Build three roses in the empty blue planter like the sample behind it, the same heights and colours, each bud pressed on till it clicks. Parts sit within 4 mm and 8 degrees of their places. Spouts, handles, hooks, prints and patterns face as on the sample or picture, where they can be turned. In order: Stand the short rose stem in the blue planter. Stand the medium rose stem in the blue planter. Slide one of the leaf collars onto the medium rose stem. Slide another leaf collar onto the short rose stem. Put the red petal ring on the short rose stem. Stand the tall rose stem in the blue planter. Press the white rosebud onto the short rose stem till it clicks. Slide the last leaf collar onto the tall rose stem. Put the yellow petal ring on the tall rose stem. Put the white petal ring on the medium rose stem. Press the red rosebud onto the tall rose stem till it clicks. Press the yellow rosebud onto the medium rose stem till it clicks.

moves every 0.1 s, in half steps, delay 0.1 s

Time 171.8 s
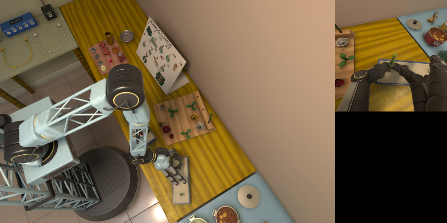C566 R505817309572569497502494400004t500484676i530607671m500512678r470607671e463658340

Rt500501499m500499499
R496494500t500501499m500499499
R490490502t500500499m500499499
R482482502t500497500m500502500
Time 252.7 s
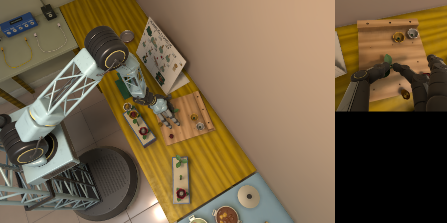C566 R495825390558582500511492401006t500484675i530601674m500514678r470597675e444654375

R508462454500506500500i500497501
R510450438500508500500i500496501
R514444424500510500500e492444454
R516440416500510502500e490442448
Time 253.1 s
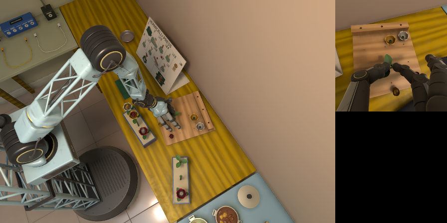C566 R497816379558582497506492400006t500484675i530596676m500514678r470595676e443644366

R514442414500510502500e488442444
R516442412500512500500
R516444410500512500500
R516446410498512500500
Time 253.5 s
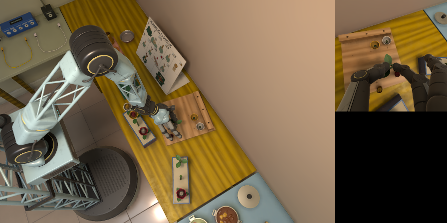C566 R500806363557582494500493400006t500484675i530595676m500514678r470595676e441635357

R516446408498512500500
R516448410500512500500
R518448408500512500500
R516452406500512500500
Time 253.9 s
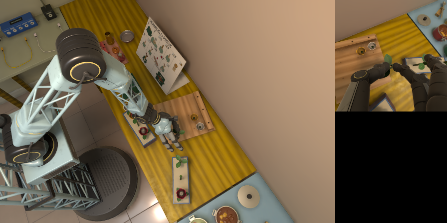C566 R503793341556582488490493401006t500484675i530595676m500514678r470595676e436623341

R516452406498512500500
R516454406498512500500
R518456404500512500500
R518460402500512500500
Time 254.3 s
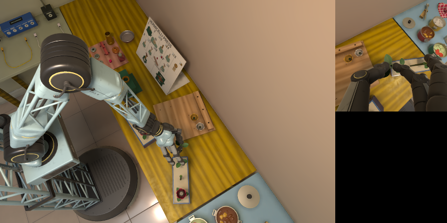C566 R506784323555582484483492402006t500484675i530595676m500514678r470595676e433617333

R518464402498510500500
R516472408498508500500
R514482416500508498500
R512498430
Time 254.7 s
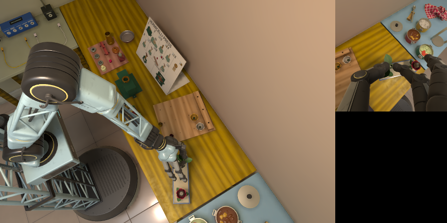C566 R510776303554582480476492403006t500484675i530595676m500514678r470595676e430613323

R508512448
R504518470
R502516486
R502510494
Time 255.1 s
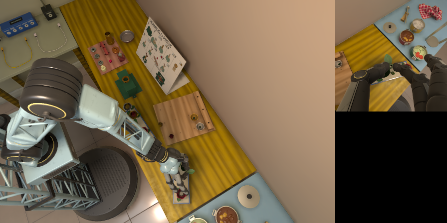C566 R512778291554582479474493404006t500484675i530595676m500514678r470595676e433614313

hold
hold
hold
hold
hold
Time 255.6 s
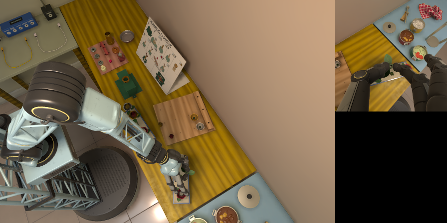C566 R512779290554581479473492404006t500484675i530595676m500514678r470595676e434615312

hold
R496500500
R492500500500502500500
R488500498500504502500
R488500498500504502500
R488500498500504500500
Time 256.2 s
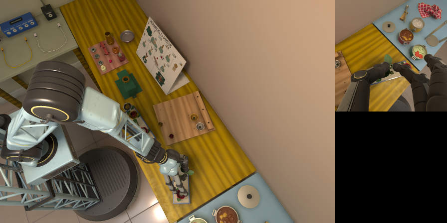C566 R511779290553582478472492404006t500484675i530595676m500514678r470595676e433615313

R488500496500506500500
R490500496500506500500
R490502498500504502500
R490502500500504502500
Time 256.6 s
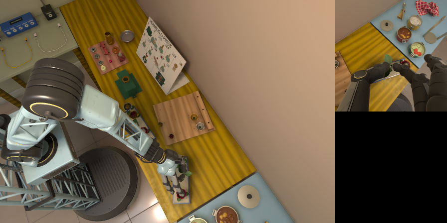C566 R508779290552582476469492405006t500484675i530595676m500514678r470595676e433614314

R490504500500506500500
R490506498500506500500
R492508498
R494508498
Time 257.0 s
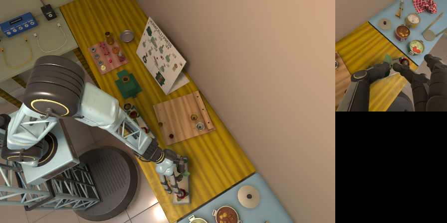C566 R506780290551582474465492407006t500484675i530595676m500514678r470595676e433614316

R496510500
R498512500
R500510500
R500508500
